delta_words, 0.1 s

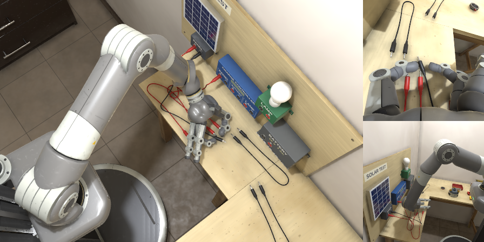R 128 1369 368, 45 62 -64, -73 -16 -67, 22, tips 0 -24 158, 30 125 157, 0 22 160, -30 123 158. Base. Camera 1388, 0 95 30, 100 0 0

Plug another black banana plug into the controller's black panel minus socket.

R right 1 down 5 near 2 close 1t500500500i500500499m500500500r500502499 B500500500
